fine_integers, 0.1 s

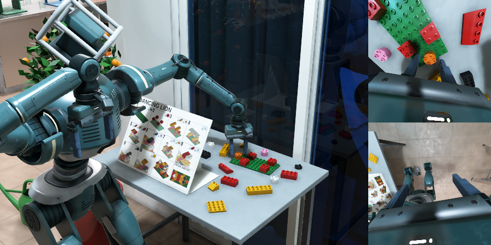R 279 -198 436, 0 0 -100, 1 -100 0, 110. L 279 636 39, 1 1 -100, -76 -65 -1, 48. Base. Camera 1107 -982 988, -52 75 -41, 83 55 -3
27941,-19776,43633,-31389,-134,-46,11000,27944,63625,3867,-28435,13101,-17,4783,0,0,0

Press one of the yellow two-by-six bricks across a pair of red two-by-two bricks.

27920,-19792,43623,-31385,-133,-50,11000,25331,64628,5474,-27263,15474,5,4783,13,-12,1
